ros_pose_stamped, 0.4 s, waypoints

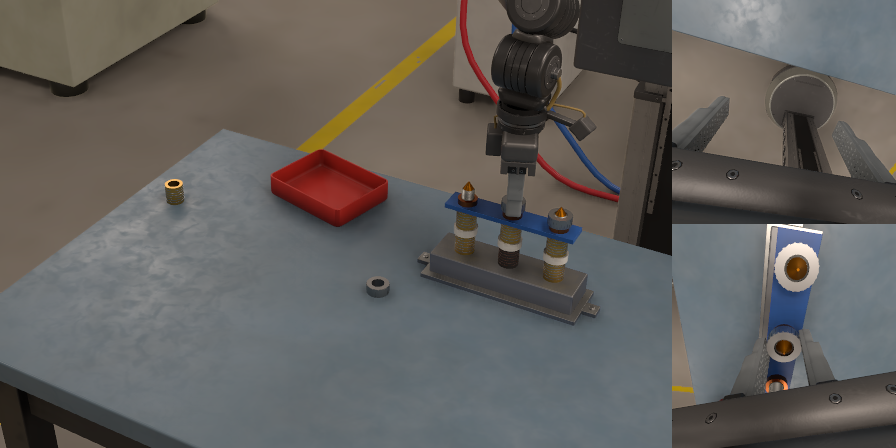R 546 -129 1001, 0 0 -100, 95 32 0, 33. L 346 216 1117, 0 0 -100, 0 -100 0, 110. Base. Camera 1846 272 1851, -74 -39 -55, -46 89 -1
right_pose: {position: {x: 0.5463, y: -0.1286, z: 1.0013}, orientation: {x: 0.583, y: 0.813, z: 0.000, w: 0.000}}
right_gripper: {position: 0.0326}
left_pose: {position: {x: 0.3464, y: 0.2158, z: 1.1170}, orientation: {x: -1.000, y: 0.000, z: 0.000, w: 0.000}}
left_gripper: {position: 0.1100}
base: {forward: 0.0000, left: 0.0000, turn_left: 0.000}

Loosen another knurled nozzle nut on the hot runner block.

right_pose: {position: {x: 0.5460, y: -0.1294, z: 1.0011}, orientation: {x: 0.248, y: 0.969, z: 0.000, w: 0.000}}
right_gripper: {position: 0.0426}
left_pose: {position: {x: 0.3463, y: 0.2152, z: 1.1172}, orientation: {x: -1.000, y: -0.001, z: 0.000, w: 0.000}}
